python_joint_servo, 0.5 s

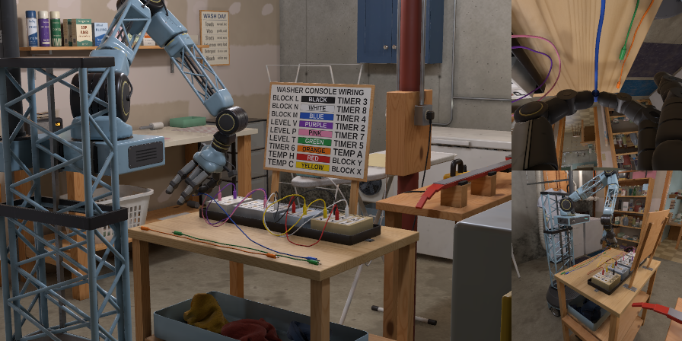R joints -29 55 -46 127 -97 -66 -71, 539 50 128, -4 49 -87, -99 13 11, 4, tips 0 -16 158, 30 95 176, 0 11 161, -30 94 176. Torso joints 679. Base. Camera -1437 -1425 607, 83 53 -16, 53 -85 -1
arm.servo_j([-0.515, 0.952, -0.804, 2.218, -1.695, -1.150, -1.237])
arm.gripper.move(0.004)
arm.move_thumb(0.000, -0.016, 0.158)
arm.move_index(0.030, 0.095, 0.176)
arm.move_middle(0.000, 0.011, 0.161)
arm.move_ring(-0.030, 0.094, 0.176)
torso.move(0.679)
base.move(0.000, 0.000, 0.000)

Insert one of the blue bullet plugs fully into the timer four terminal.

arm.servo_j([-0.738, 0.930, -1.032, 2.098, -1.971, -1.000, -0.938])
arm.gripper.move(0.000)
arm.move_thumb(0.000, 0.005, 0.143)
arm.move_index(0.030, 0.094, 0.176)
arm.move_middle(0.000, -0.023, 0.132)
